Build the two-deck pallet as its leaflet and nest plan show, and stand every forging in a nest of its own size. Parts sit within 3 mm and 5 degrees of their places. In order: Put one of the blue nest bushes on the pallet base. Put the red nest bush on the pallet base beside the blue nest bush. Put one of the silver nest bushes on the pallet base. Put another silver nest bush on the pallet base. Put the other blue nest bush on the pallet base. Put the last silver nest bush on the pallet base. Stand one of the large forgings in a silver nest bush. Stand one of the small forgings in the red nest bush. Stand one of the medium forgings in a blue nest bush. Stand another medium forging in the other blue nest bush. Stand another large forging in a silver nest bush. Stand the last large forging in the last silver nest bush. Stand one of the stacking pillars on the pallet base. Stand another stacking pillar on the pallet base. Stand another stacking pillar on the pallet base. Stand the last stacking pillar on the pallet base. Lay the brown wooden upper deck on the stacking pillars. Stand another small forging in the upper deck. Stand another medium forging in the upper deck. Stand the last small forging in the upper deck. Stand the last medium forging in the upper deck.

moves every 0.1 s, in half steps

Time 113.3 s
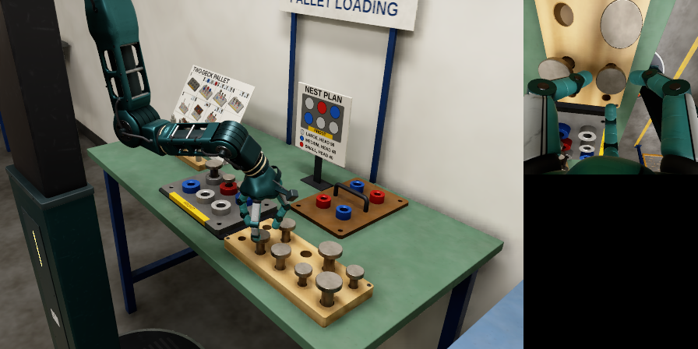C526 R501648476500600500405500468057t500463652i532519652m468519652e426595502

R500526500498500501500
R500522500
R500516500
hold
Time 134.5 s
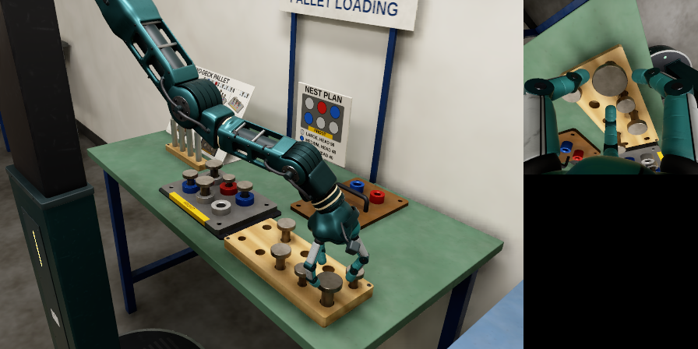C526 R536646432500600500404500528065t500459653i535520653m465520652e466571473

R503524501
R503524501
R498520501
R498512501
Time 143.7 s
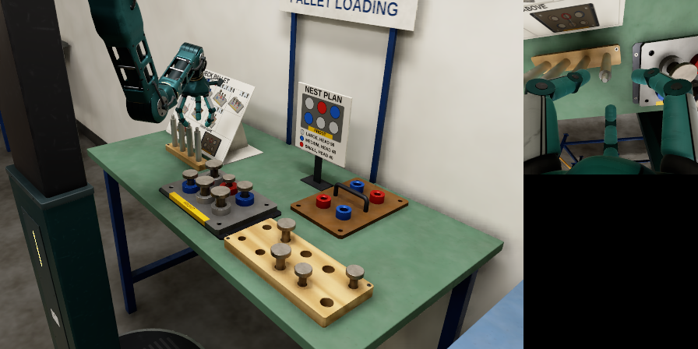C526 R445629610500600499504499400063t500460653i535520653m465520653e426591532

R495502518
hold
hold
R499508498502498499500t500506500i494497500m505497500
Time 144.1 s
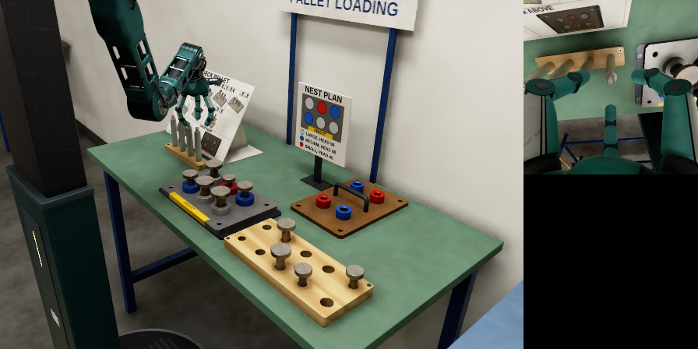C526 R444629611500600500504500400063t500460653i535520653m465520653e426591533

R497518499t500512500i490494500m510494500
R497526499t500513500i489494500m510494500
R500534500t500502499i498499499m502499499
R500548500t500507497i490494496m509495496
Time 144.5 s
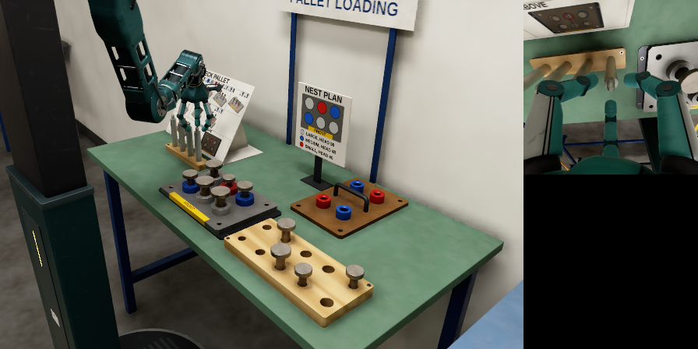C526 R444636611500600500505500400042t500471652i525515652m474515652e425591532

R500556500t500503500i497498500m502499500
R500544500i497498501m502499501
R500528500t500500501m501500502
R500518500t500507498i491495496m509495497
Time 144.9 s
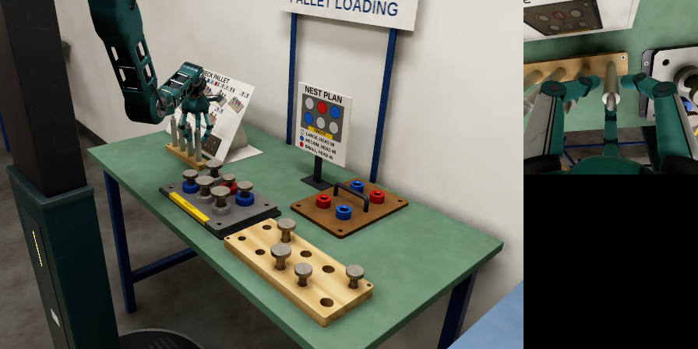C526 R444644611500600500505500400033t500475652i521512652m478513652e425591530

R499512498t500501500i500500499m501499500
Rt500499501i502501501
hold
hold
Rt500505500i496498500m504498500
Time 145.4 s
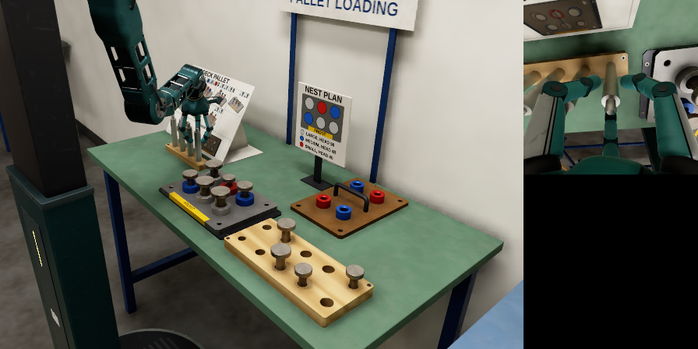C526 R444645611500600501505501400032t500476653i521512652m479512652e425592530

Rt500511500i491495500m509495500
Rt500508500i493496500m507496500
Rt500506497i492495496m507496497
Rt500511493i484491490m514492491
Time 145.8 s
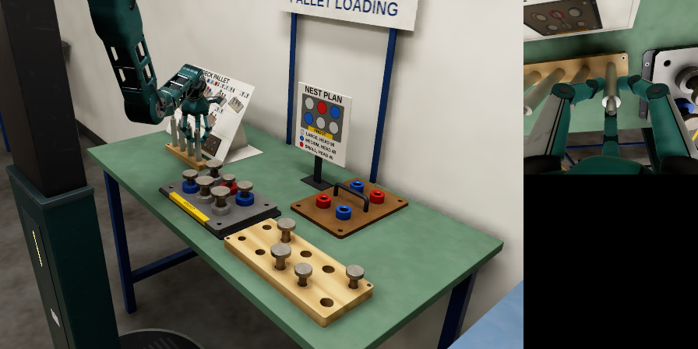C526 R444645611500600501505501400018t500483653i516509653m485509652e425592530

Rt500518489i476486483m522488485
R501492502t500518490
R500480500t500513493i482489488m516491490
R508470494
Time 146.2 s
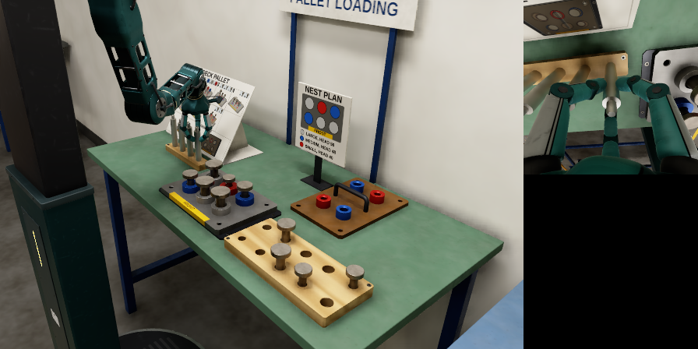C526 R444644611500600501505501400016t500484651i515508652m486508651e425592530

R521468484
R543470470498502501500t500516492i479488486m519489488
R563480454498504501500t500518490i476486484m522487485
R577490442500506500500t500520489i474485481m524486483
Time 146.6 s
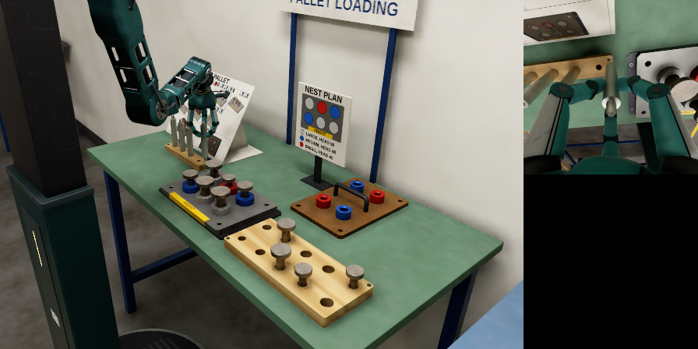C526 R453639605500600500504500400015t500484651i515508652m486508651e427592528

R585494436
R588496432500504500500
R589496434500504500500
R587496431500506500500
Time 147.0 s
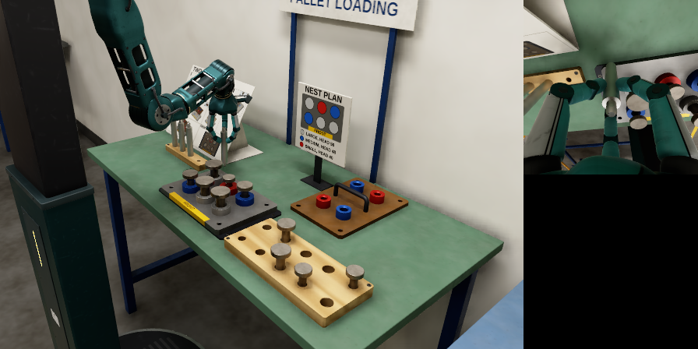C526 R471638591499600501500501400015t500485651i514508651m486508651e430593523

R580494425
R570496416497504499500
R559496406497506499500
R550496401
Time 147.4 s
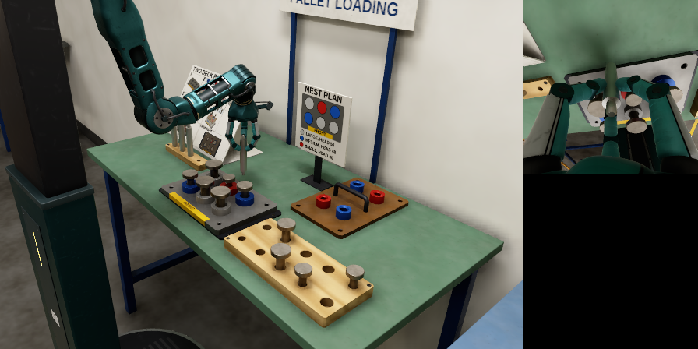C526 R487638573500600501496501400015t500485651i514508651m486508651e433593518

R545494399500504500500
R545496399500506500500
R545496399
R544498406497504499500
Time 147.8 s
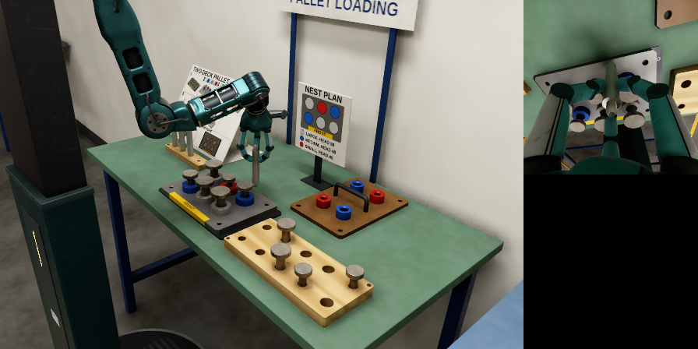C526 R497637552500600502493502400015t500485651i514508651m486508651e435593513

R539500419497504499500
R529504437498504501500
R519508454
R512506473
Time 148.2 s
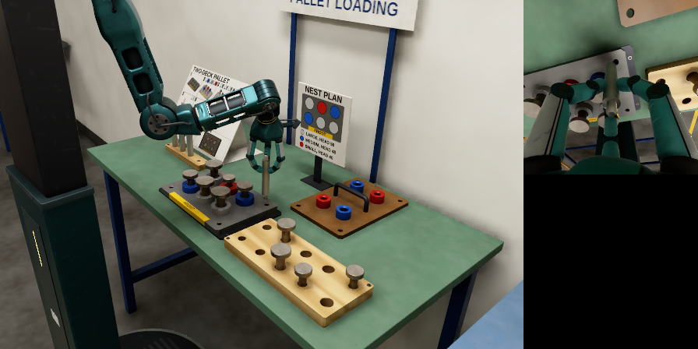C526 R504638537499600501491501400015t500485651i514508651m486508651e438592510

hold
hold
hold
hold
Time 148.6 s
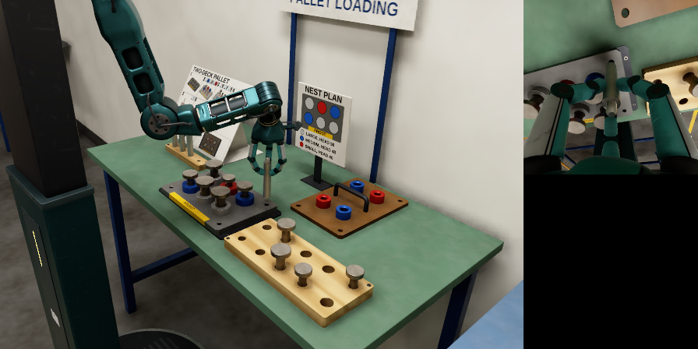C526 R505639536499600501491501400015t500485651i514508651m486508651e439592510

R500504500
R500510500
R499514498
R499514498
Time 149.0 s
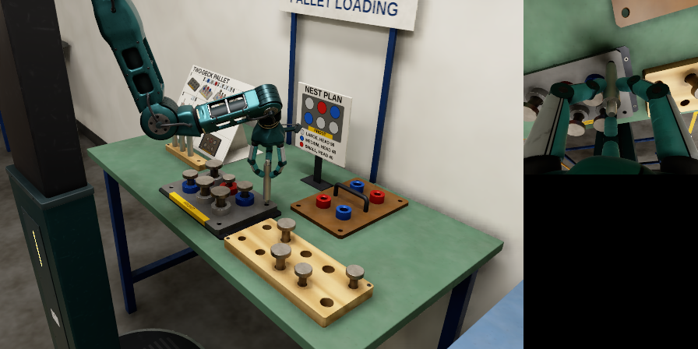C526 R505641536499600500491500400015t500485651i514508651m486508651e438592510

R500518500
R498520501
R498516501
R500510500
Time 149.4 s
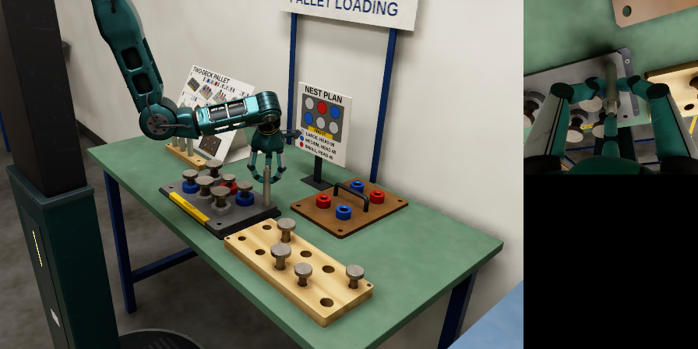C526 R505645536499600500491500400015t500485651i514508651m486508651e438593510

R500504500
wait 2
Rt500510495i486491492m513493493
Rt500501500i499500500m501500500
R500498500t500499500i501500500m499500500
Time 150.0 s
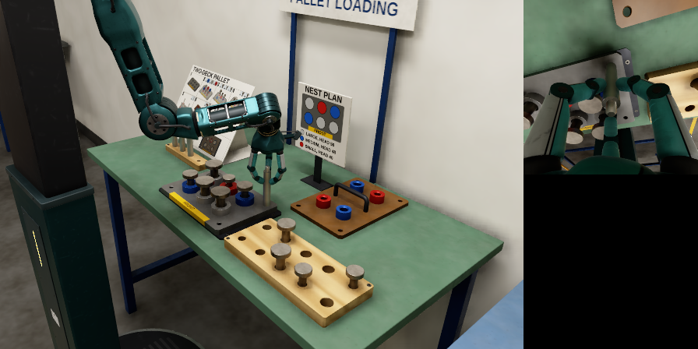C526 R505646536500600501491500400017t500484652i515509652m485508651e438593510

R500496500t500499500i501501500m499501500
R500488500t500498499i501501499m499501499
R500476500499500498500t500498499i502501499m498501499
R500454500t500494500i504502500m496502500
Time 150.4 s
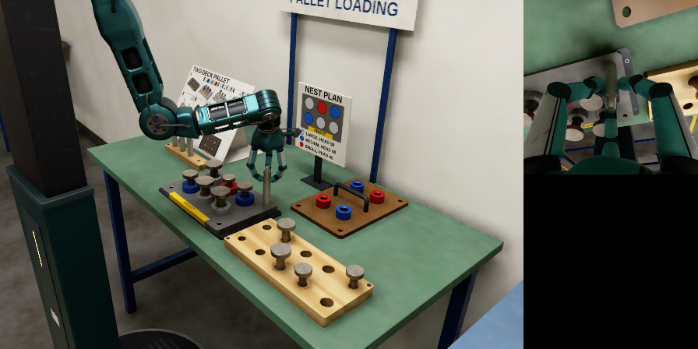C526 R505643536500600500491500400022t500481651i517510651m483510651e438593510

R497436503t500495501m496503501
R487426519
R470432540500498500500t500498501i502501501m498501501
R451456561499496503500
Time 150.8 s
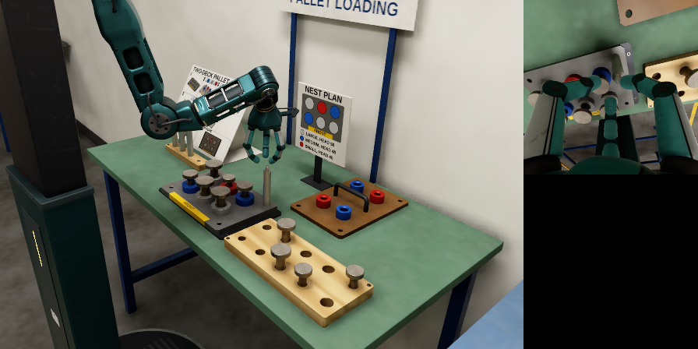C526 R502629540501600500491500400031t500476652i521512652m479512652e438592511

R437482576499496503500
R434494584500496500500
R433500585500494500500
R433502585503494501500
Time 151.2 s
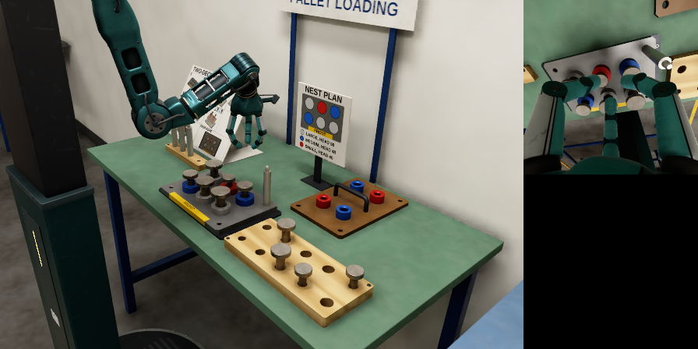C526 R488626557501600499495499400032t500475653i521512653m479512652e431594514

R434502584503496501500
R434502584502496499500
R434502584500494500500
R434502582501494502500
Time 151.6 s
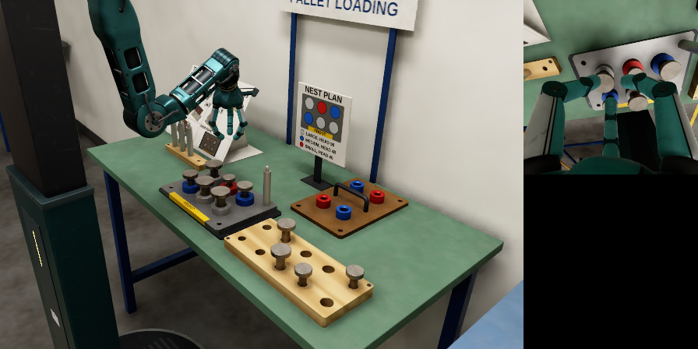C526 R473627575501600499498499400032t500475653i521512653m479512652e428594516

R433500585503496501500
R434500584503496501500
R434500584502496499500
R434502584500494500500
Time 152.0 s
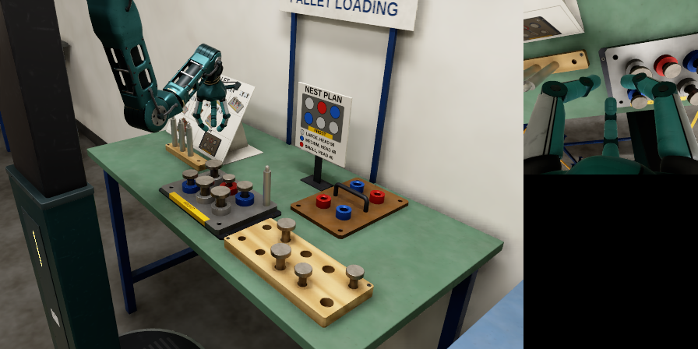C526 R459627593501600500502500400032t500475653i521512653m479512652e427593523

R433502585
R433502585503496501500
R434502582503494501500
R442502572
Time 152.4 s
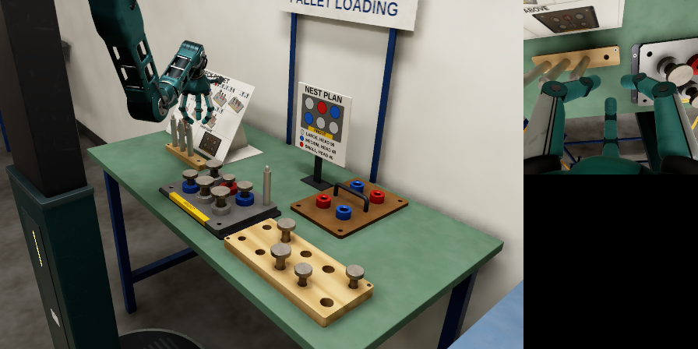C526 R444628611500600499506499400032t500475653i521512653m479512652e426590534

R452504561500496500500
R465508544
R478510529503498501500
R489508514
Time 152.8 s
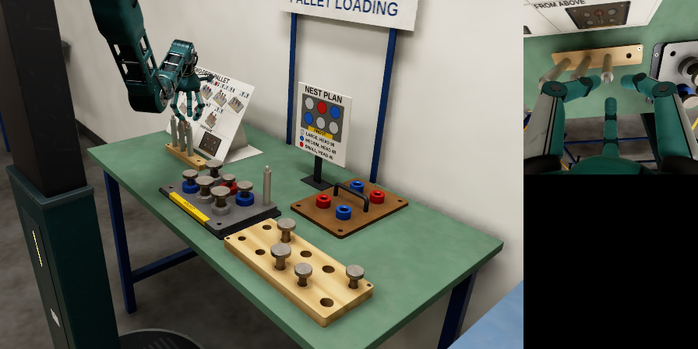C526 R436629621500600499508499400032t500475653i521512653m479512652e424588541

hold
hold
hold
R502508499
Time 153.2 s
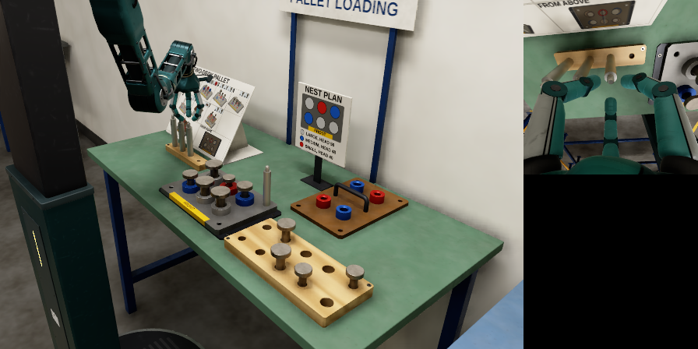C526 R435630622500600500508500400032t500475653i521512653m479512652e424588541

R500516500
R500526500
R499532498
R499546498
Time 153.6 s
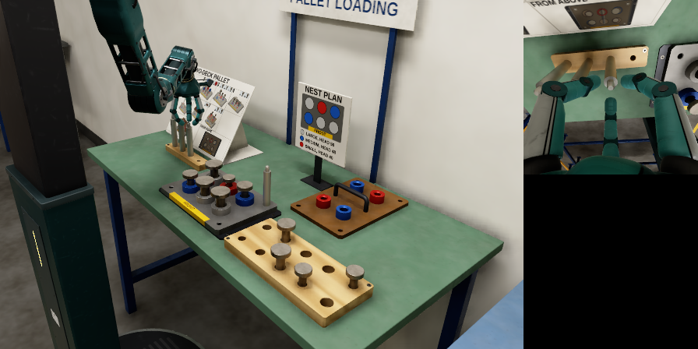C526 R436635622500600500508500400032t500475653i521512653m479512652e424588540

R500554500
R500546500
R500530500
R500516500
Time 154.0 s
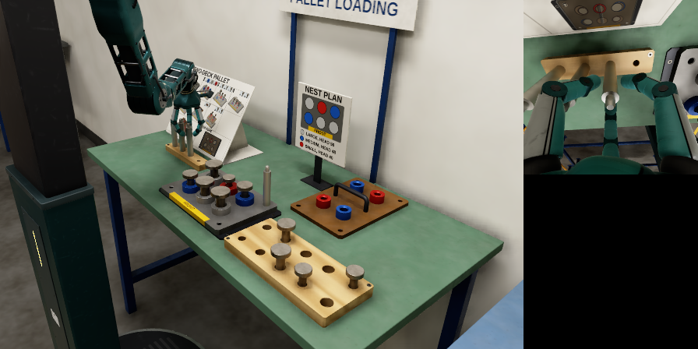C526 R435644622500600500508500400032t500475653i521512653m479512652e424588539

R500510500
hold
hold
hold
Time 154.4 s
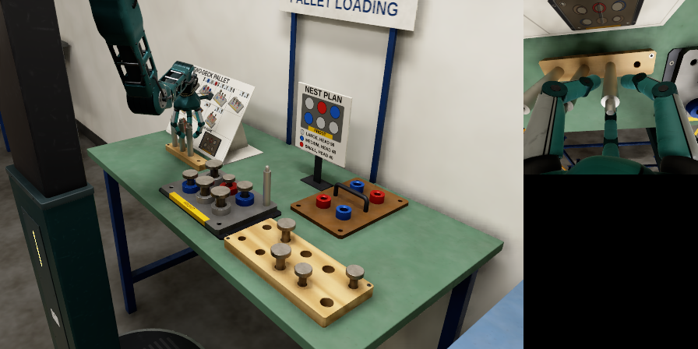C526 R435645622500600500508500400032t500475653i521512653m479512652e424589539

Rt500506500i495497500m504498500
Rt500512500i490494500m509495500
Rt500503499i496498499m503498499
Rt500509495i488493493m512493494
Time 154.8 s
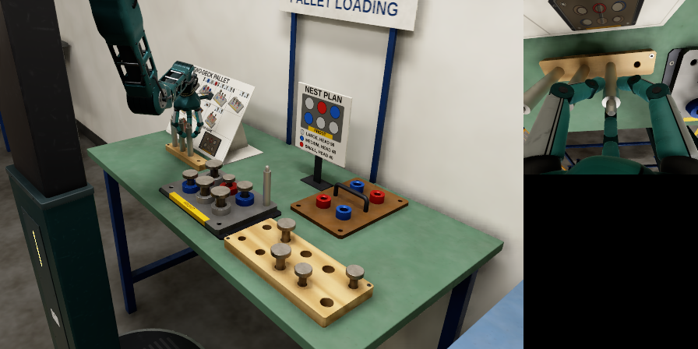C526 R435645622500600500508500400020t500482652i516509652m484509652e424589539

Rt500515491i480489487m519489488
Rt500519490i477487485m523487486
R500492500
R500482500t500513493i483490489m517490490
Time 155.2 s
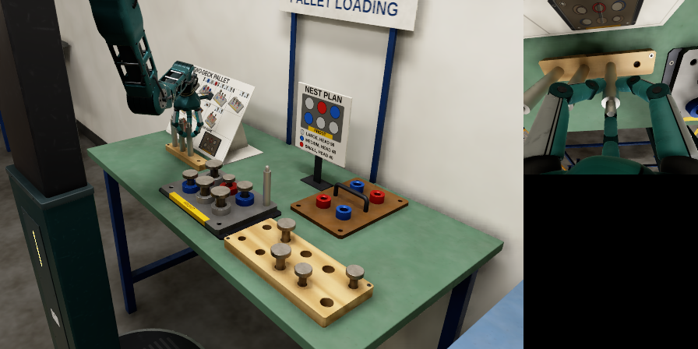C526 R435645622500600500508500400015t500484651i514508651m486508651e424589539

R500464500
R500448500
R504430494t500516492i480488487m520488487
R508420479501502502500t500518490i477486485m522487485
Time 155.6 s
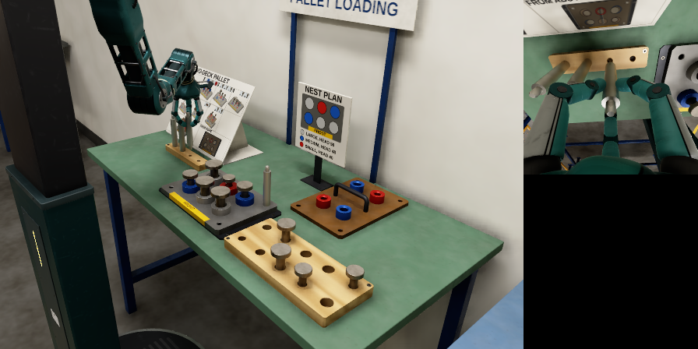C526 R436633621500600501508501400016t500484651i514508651m486508651e424588539

R515428454501506502500t500520489i475485483m524485483
R523450424498508501500
R529470404497510499500
R532482396500512500500
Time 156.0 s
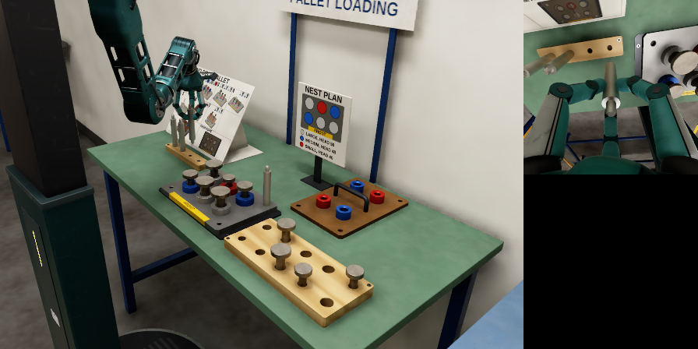C526 R441623605500600501501501400015t500484651i514508651m486508651e424592530

R532490394498512501500
R532492394498512501500
R532494396497512499500
R534494395497512499500
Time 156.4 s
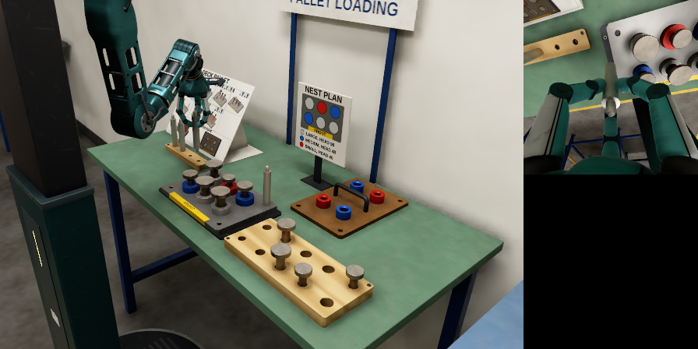C526 R448622582500600501492501400015t500484651i514508651m486508651e421595514

R532494396498510501500
R532494396498510501500
R532494396499512498500
R532494396499512498500
